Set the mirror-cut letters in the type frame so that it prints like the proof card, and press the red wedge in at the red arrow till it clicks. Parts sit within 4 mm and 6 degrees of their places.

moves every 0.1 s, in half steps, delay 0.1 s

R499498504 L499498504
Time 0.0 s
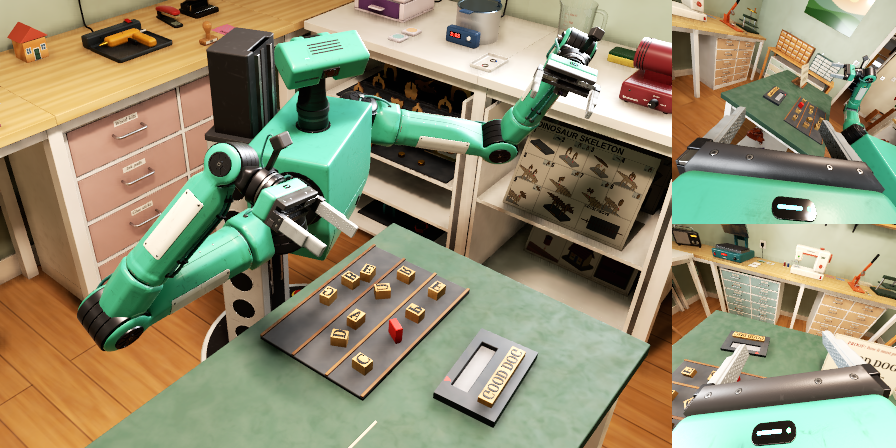C536 R501666472580532448458467415110e400720487 L619667594466522409407476529110e610737680

R499494504 L499494504
R499484502e501486498 L498484501e500486500
R498470501e500472500 L498470501e500474500
R497456503e503460497 L497458503e501462498
R497450503e508456492 L499452504e501456496
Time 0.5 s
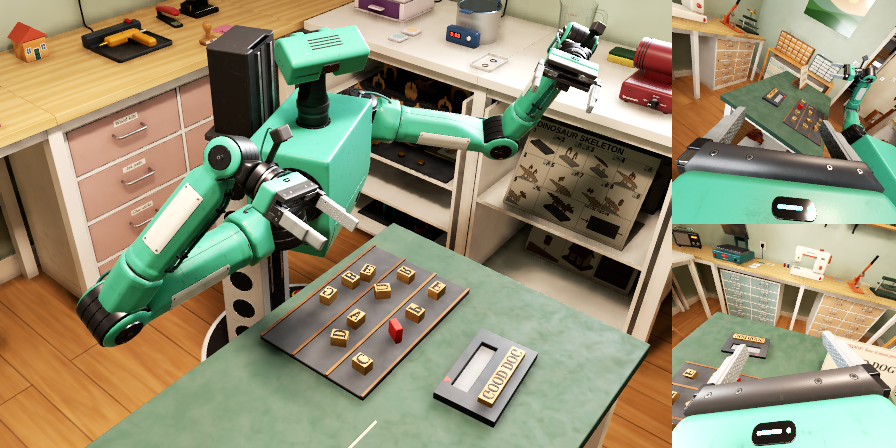C536 R501662472580532448458467415110e400717487 L619662594466522409407476529110e610733680

R499450502e506454493 L499452502e501454498
R499454502e501456498 L499456502e500458500
R499456504e500458500 L499458504e500460500
R499460504e500462500 L499460504e500462500
R499462504e500464500 L497462503e500464500
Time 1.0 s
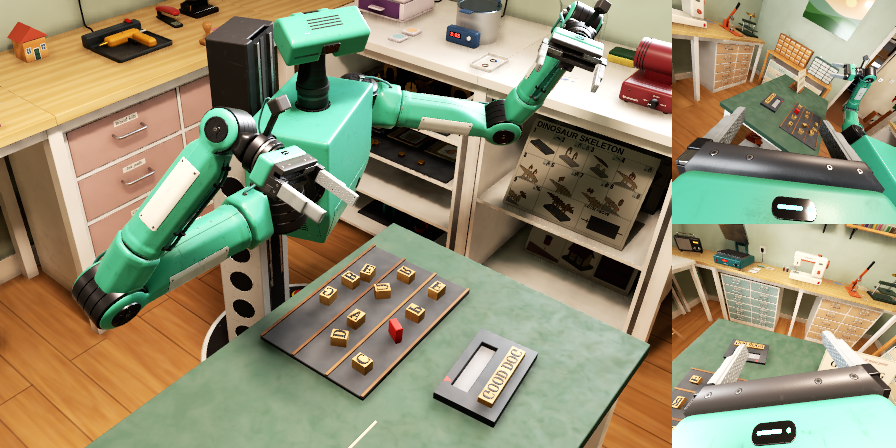C536 R501651472580532448458467415110e401705486 L619652594466522409407476529110e610722679

R499464504e500464500 L498464501e500466500
R499464504e501466498 L499464502e501466498
R498464501e502468499 L499464504e500466500
R498464501e501466498 L497464503e498466499
R499458504e500460500 L497458503e498462499
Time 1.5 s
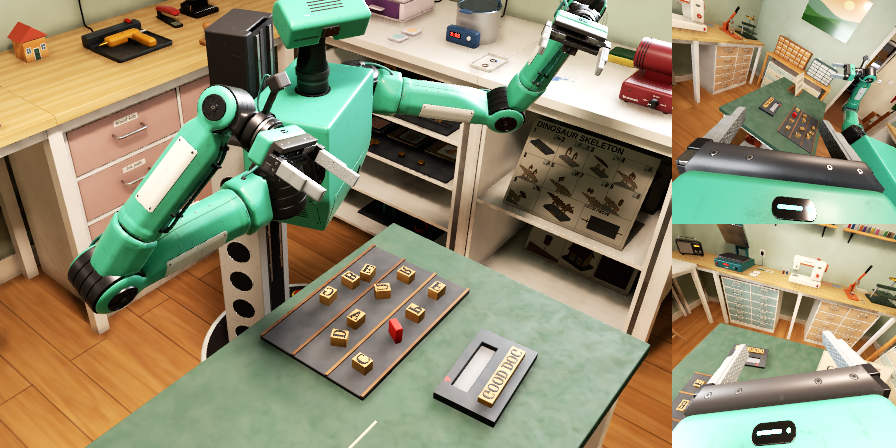C536 R501641472580532448458467415110e401696486 L619641594466522409407476529110e610712679

R499454504e500454500 L499454504e500456500
R499456504e498456501 L499458504e500458500
R499468504e492464506 L499470502e498470501
R499482504e492480506 L499484502
hold
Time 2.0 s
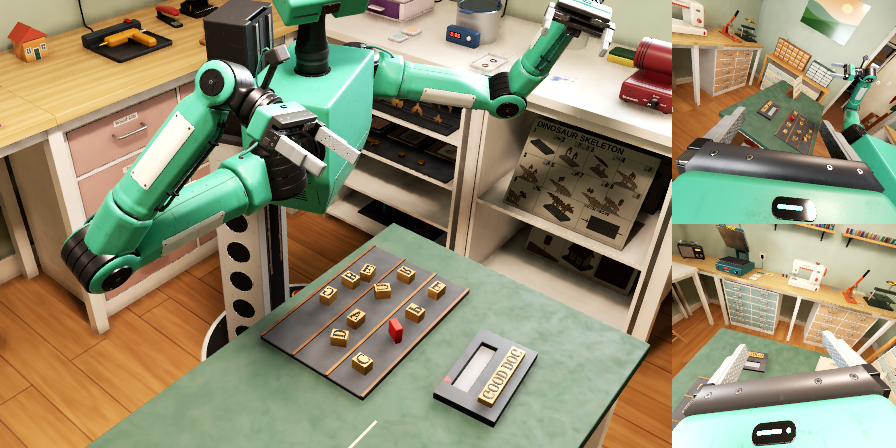C536 R501631472580532448458467415110e400685486 L619632594466522409407476529110e610702679

hold
hold
L497496503
R497496503
B498502495
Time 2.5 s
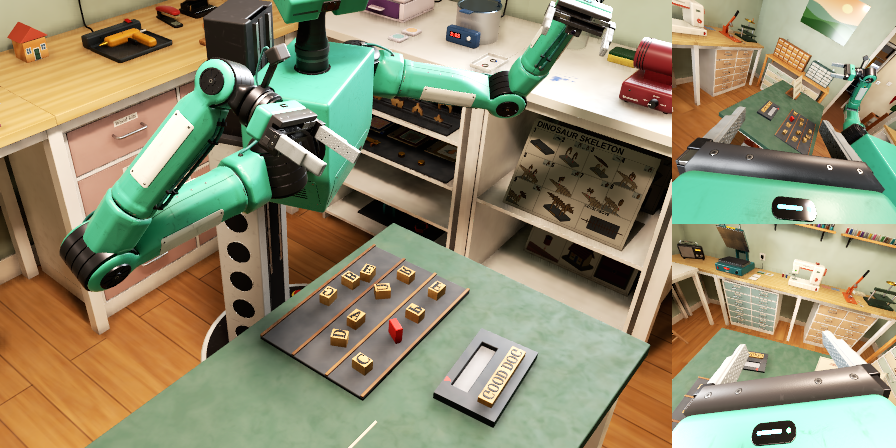C536 R501631472580532448458467415110e400685487 L619632594466522409407476529110e610702680

B493507482
B486514465
B480520449
B475524438
B473527433
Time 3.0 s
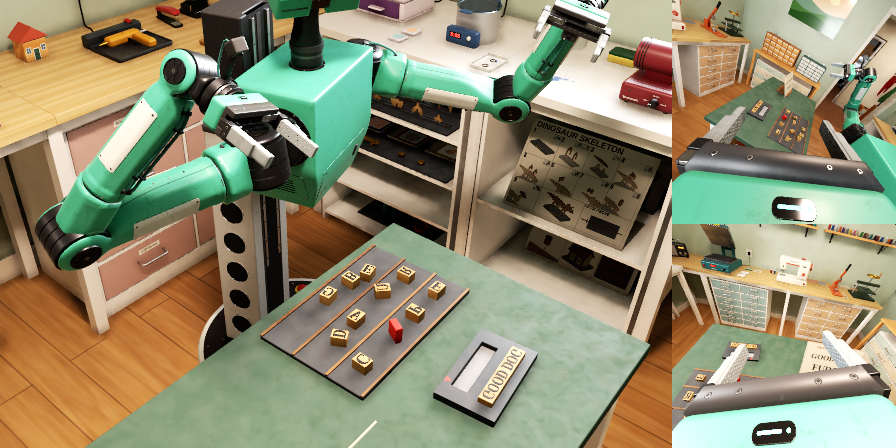C536 R479631478573532439449467421110e385685501 L611632586455522413411476539110e611702674

B474527433
B476525438
B480520448
B485514463
B492507481
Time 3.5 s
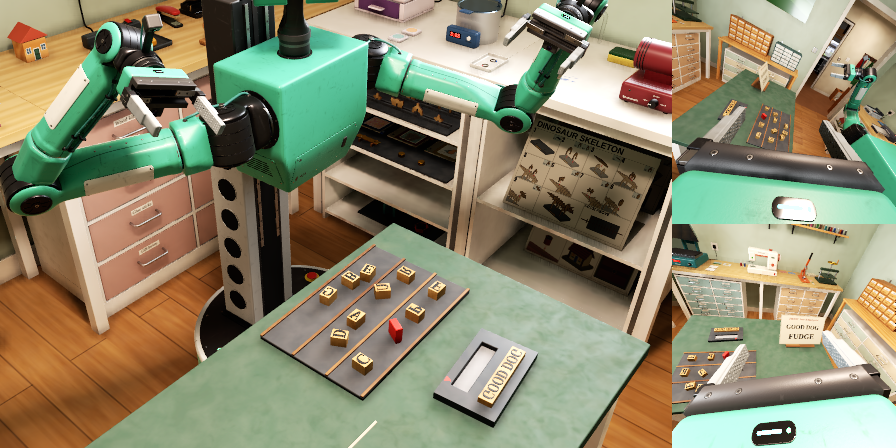C536 R441631497558532425433467434110e353684541 L593632574438522425422476558110e612702658

hold
hold
L499498502
hold
hold
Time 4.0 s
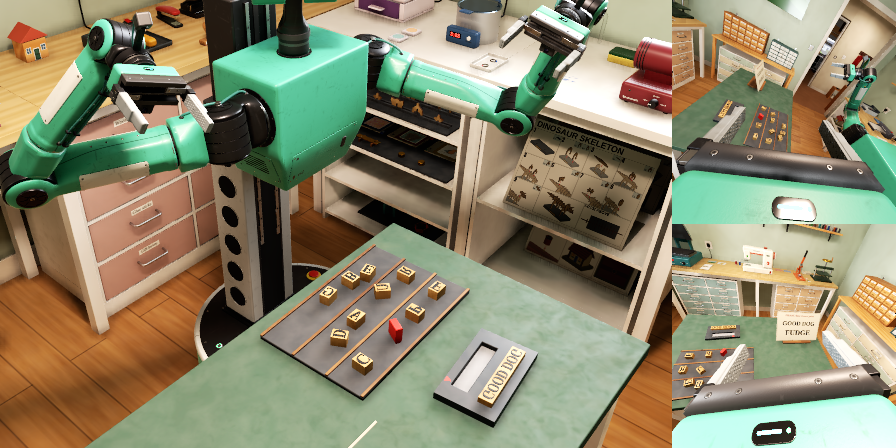C536 R438631498557532424432467435110e349684548 L592632572436522426423475559110e612702656

hold
hold
hold
hold
R504502507502500501500
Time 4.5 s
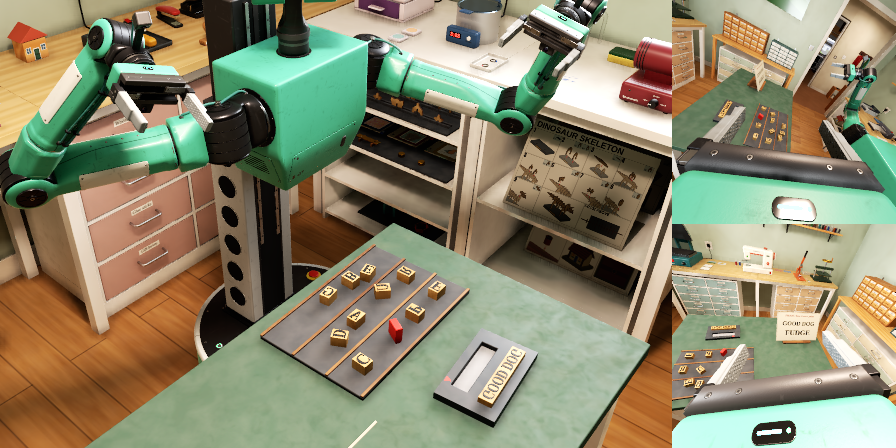C536 R438631498557532424432467435110e349685548 L591632573436522426423476559110e612702656

R514508510503500503470
R536524520508498508500
R558542530515498512500
R579558538521498516500
R588568542523498516500
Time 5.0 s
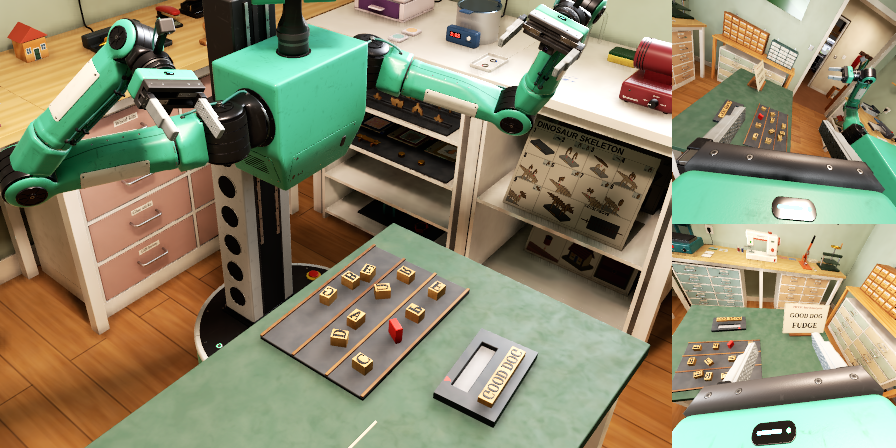C536 R447638503555542428434468432080e351681544 L591632573436522426423476559110e612702656

R589574545524496519500e576472396
R586572544524496519500e610492368
R576568539524496517500e646522351
R568562533521498514500e661542363
R563560534519498513500e643530400 Le500502500
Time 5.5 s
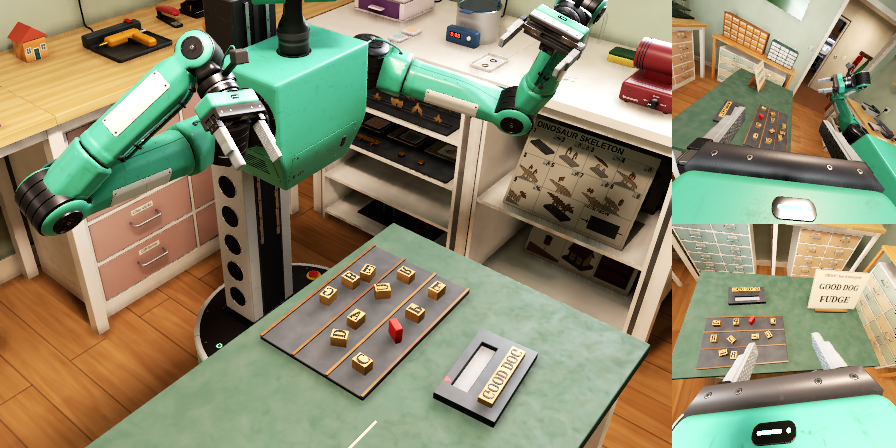C536 R469656512549564440441473424080e373677515 L592632573436522426423476559110e612702656

R571568538521498516500e611506435 Le500500500
R576578541522496518500e588486457 Le500502500
R580584542523496521500e571480467
R578588540526496519500e564478476
R574588539526496517500e568492477
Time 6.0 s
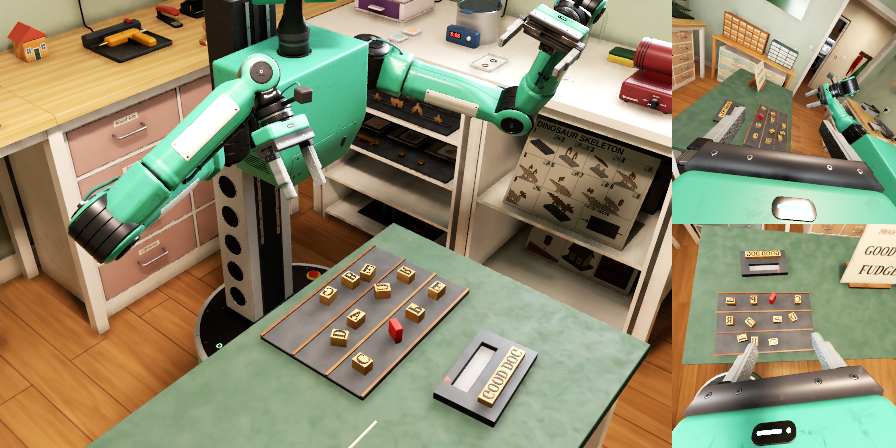C536 R488677521538581455446480418080e401678498 L591632573436522426423476559110e612702656

R571594538526496517500e580510478
R569596535524496519500e585526477
R568598533524496517500e579538482
R564600532524498517500e572544486
R558598530524498517500e568542493
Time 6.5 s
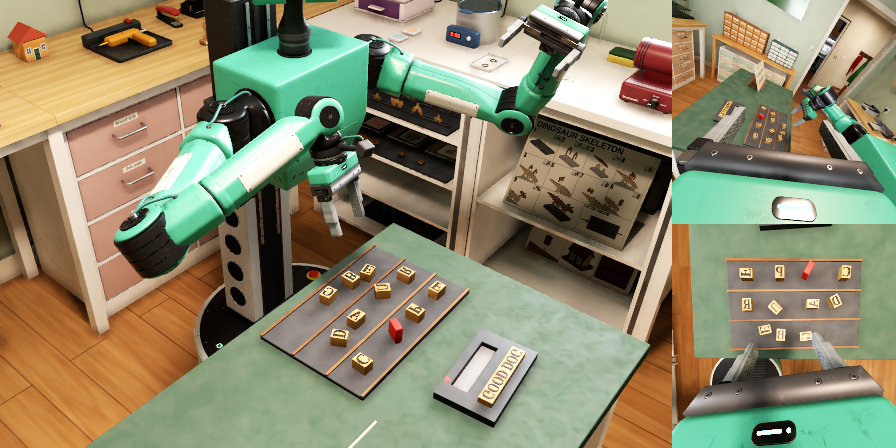C536 R507702530525594477451491413080e422681492 L592632573436522426423476559110e612702656

R548590528521496514500
R537574523518496511500
R523548514511498507500
R511520505505500503500
R503506503
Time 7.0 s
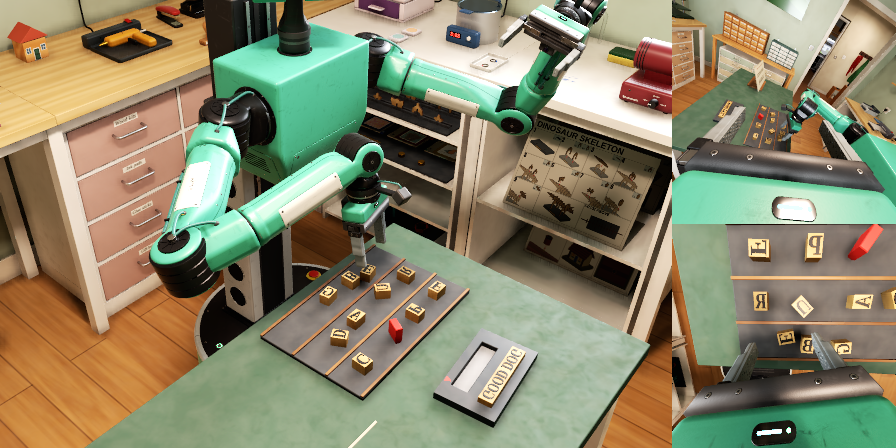C536 R517721535514599492453499412080e435691491 L592632573436522426423476559110e612701657

R499500502
hold
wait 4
R499496504
R497496503
hold
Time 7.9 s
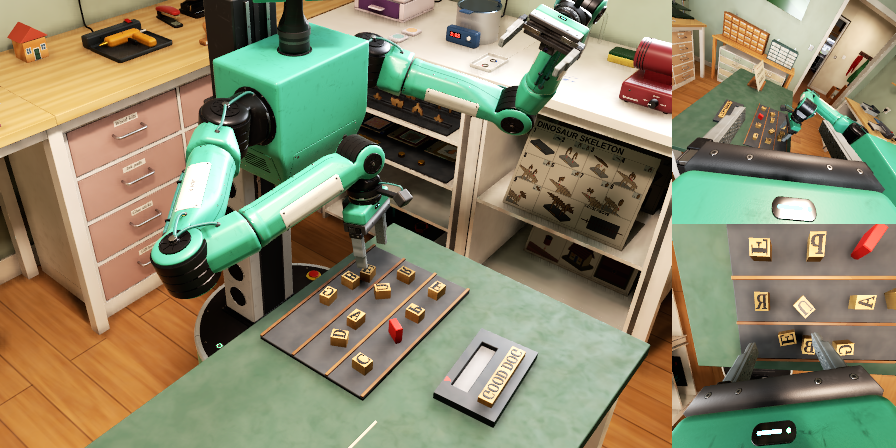C536 R517721535514599492453500412080e435691491 L592632573436522426423476559110e612701657

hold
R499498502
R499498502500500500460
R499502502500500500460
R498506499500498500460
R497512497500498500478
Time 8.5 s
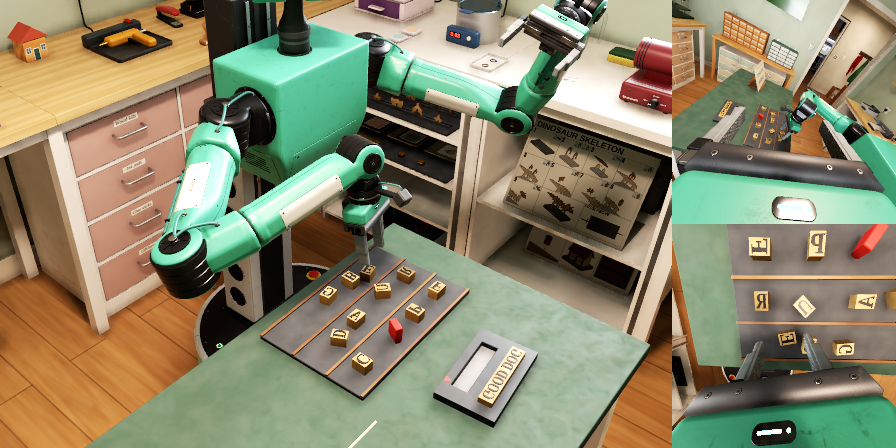C536 R517721535514599493453500411047e435691491 L592632573436522426423476559110e612701657

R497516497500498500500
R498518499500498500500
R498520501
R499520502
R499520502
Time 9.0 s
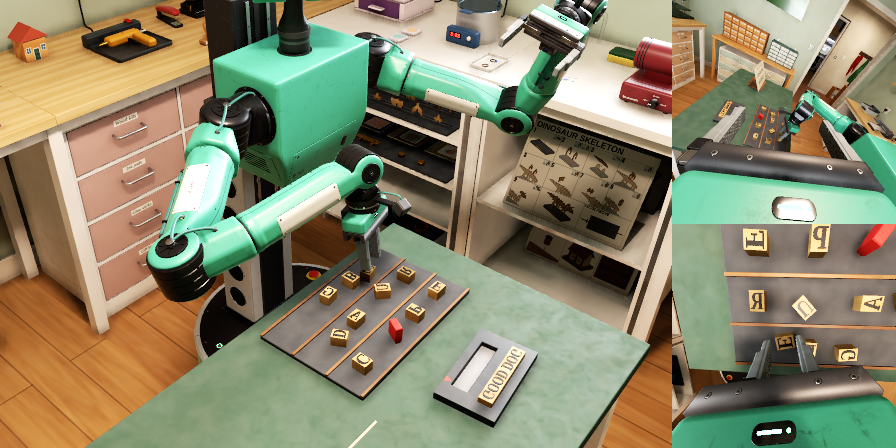C536 R517726534514599493455500411035e433693491 L592632573436522426423476559110e612701657

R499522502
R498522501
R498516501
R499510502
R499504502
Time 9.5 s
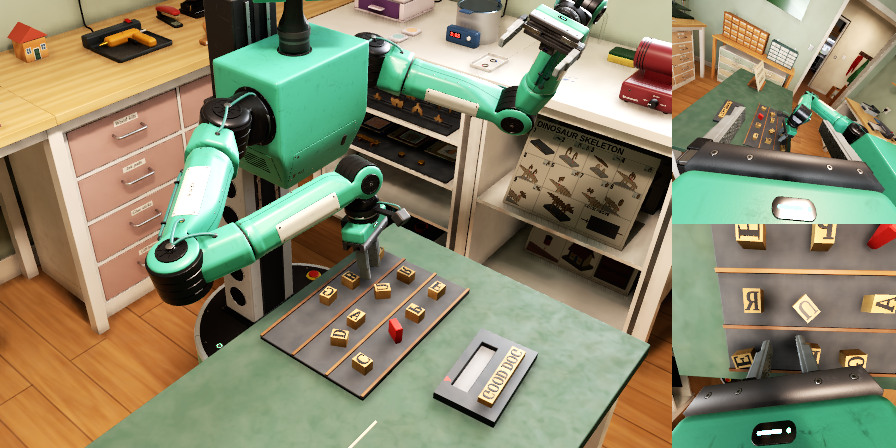C536 R517731534514599493455500411035e432696492 L592632573436522426423476559110e612701657

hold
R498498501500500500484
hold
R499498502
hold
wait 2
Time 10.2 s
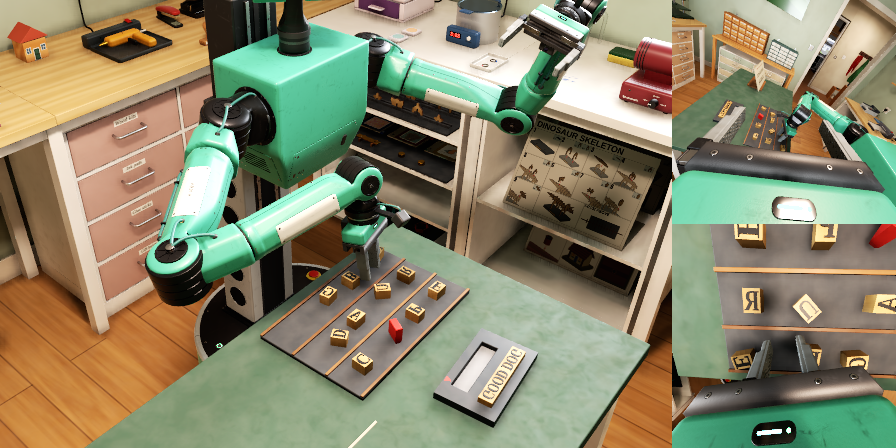C536 R517732534514599493455500411030e431696492 L592632573436522426423476559110e612701657

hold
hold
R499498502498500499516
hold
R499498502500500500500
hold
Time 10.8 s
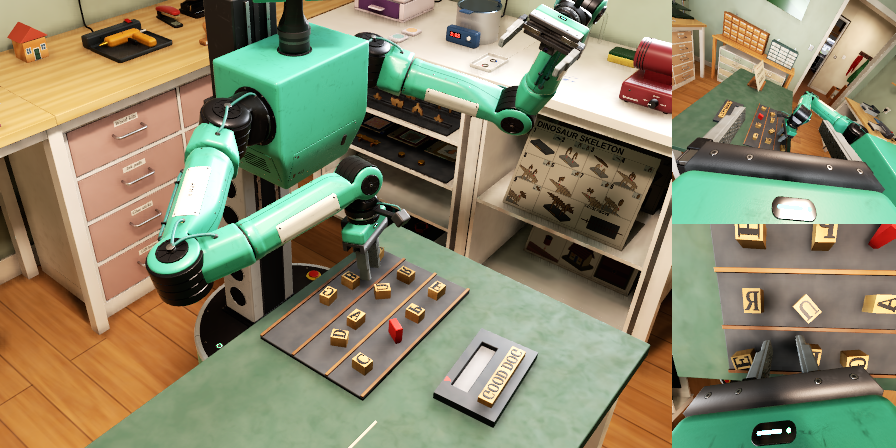C536 R517732534514599493455500411035e432696492 L592632573436522426423476559110e612701657

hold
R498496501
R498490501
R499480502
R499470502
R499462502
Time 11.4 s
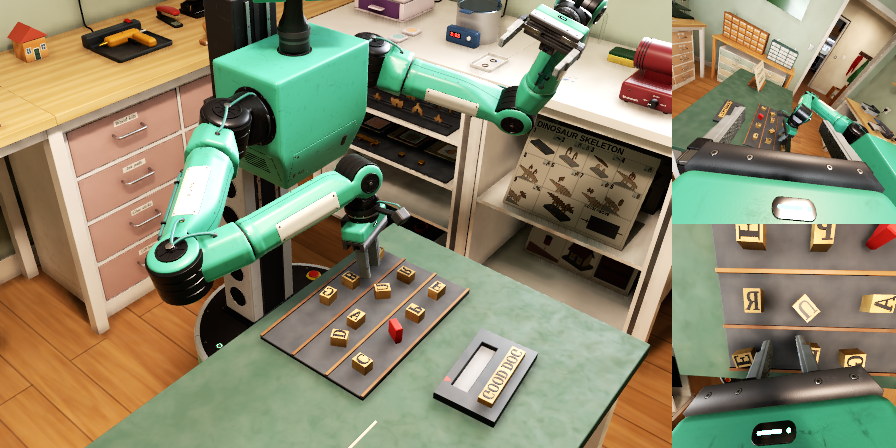C536 R517730534514599493455500411035e432696492 L591632573436522426423476559110e612701657

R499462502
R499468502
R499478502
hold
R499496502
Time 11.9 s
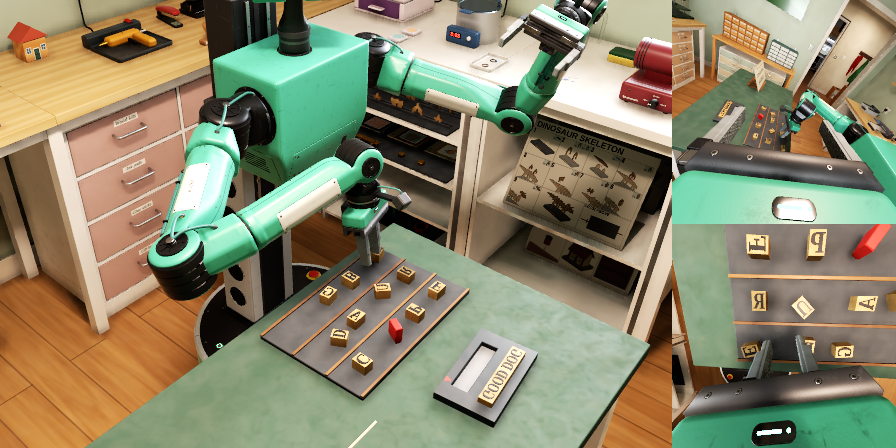C536 R517722534514599493455500411035e433692491 L592632573436522426423476559110e612701657

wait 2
R499498502
R499496502500500500508
R500492508
R502490517501498502500
R506494539504498509500
